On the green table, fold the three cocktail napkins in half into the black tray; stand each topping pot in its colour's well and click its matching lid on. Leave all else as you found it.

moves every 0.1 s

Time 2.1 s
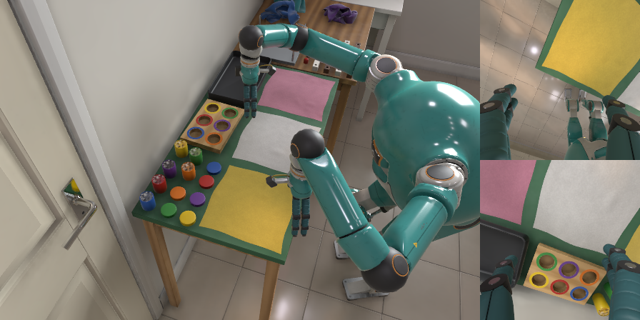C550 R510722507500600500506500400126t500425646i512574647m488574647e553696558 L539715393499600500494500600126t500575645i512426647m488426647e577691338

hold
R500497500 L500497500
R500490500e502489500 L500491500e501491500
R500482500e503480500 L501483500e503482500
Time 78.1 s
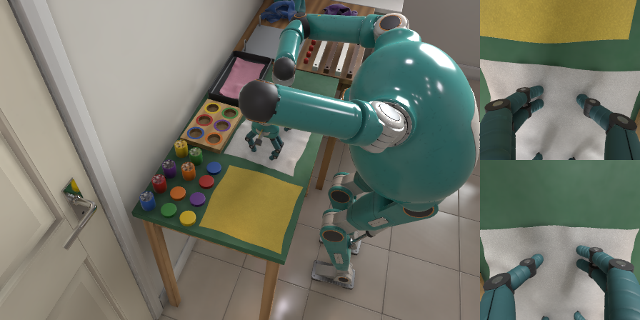C550 R537749505500600500592500462050t500466646i512533647m488533647e559696576 L522749471500600500408500538050t500534645i512467646m488467647e513644413

R499504500500501500500 L498504500e500499504
R499504500500501500500e499498500 Le500500504
R498504500500501500500 L498505500500501500500
hold
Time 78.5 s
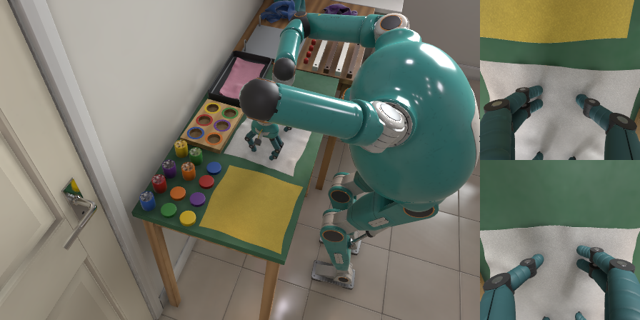C550 R537749505500600500592500461050t500466645i512533646m488533647e558695576 L522749471500600500408500540050t500533645i512466646m488466646e513644414

R499504500
Lt500502501i500502501
Lm500502501
Rt500509500i500491500m500491500
Rt500513500i500486500m500486500 L499505500m500502500
Lt500503500m500502500
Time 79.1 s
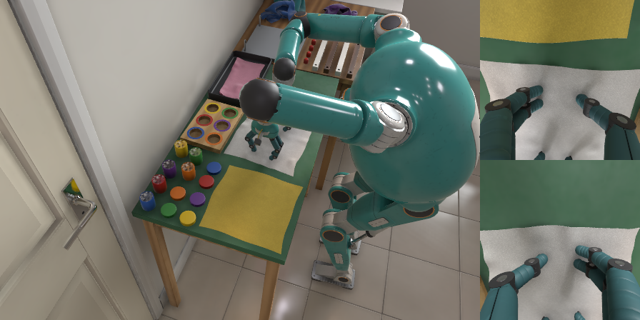C550 R537749505501600500592499461036t500475646i512531647m488526647e558695576 L522749471500600500408500540050t500533646i512466647m488466647e513644413

Rt500513500 Li500502500m500502500
Rt500506500
Rt500501500 Lm500502500
Rt500497500 Lt500502501
Rt500494500
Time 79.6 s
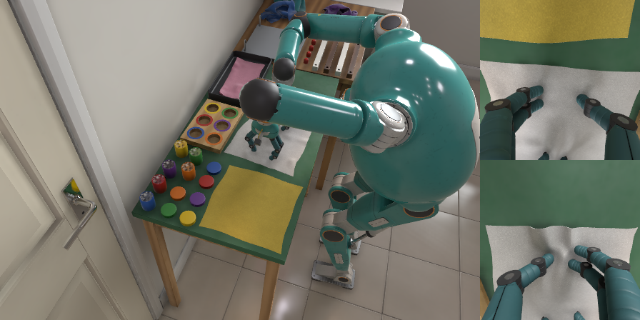C550 R538749505501600500592499461026t500481646i512530647m488520647e558695576 L522749471500600500408500540050t500534645i512467646m488467647e513644414

Rt500493499
Rt500493499
Rt500499500
Rt500503501 Li500502501
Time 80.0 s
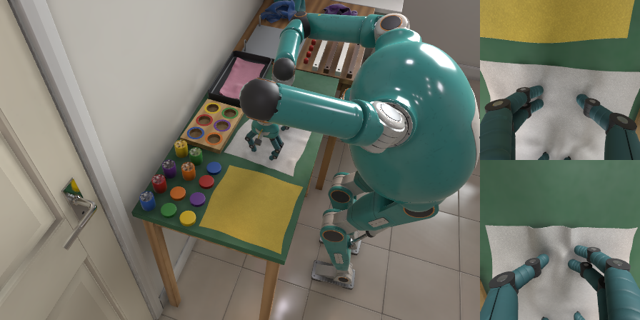C550 R538749505501600500592499461033t500474645i512530647m488520647e558695576 L522749471500600500408500540050t500534645i512467646m488467647e513644414

Rt500504501
Rt500503500
Rt500504500
R497504501t500505499 L498504500
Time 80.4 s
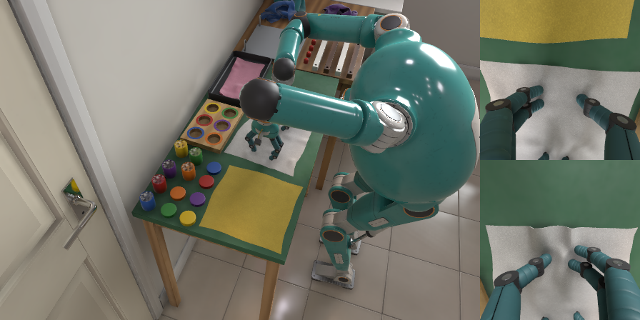C550 R537749505501600500592499461028t500480646i512530648m488520647e558695576 L522749471500600500408500540049t500534646i512467647m488468647e513644414

R497503501t500503500 L498503500
Rt500499500 Lm500499500
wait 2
Li500503500
Lt500485500i500516500m500514500
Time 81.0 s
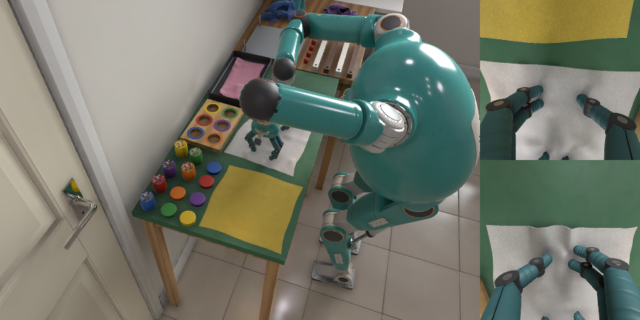C550 R537749505501600500592499461027t500479645i512528648m488520647e558695576 L522748471500600500408500540050t500534646i512467647m488468647e513644414

hold
Lm500512500
hold
hold
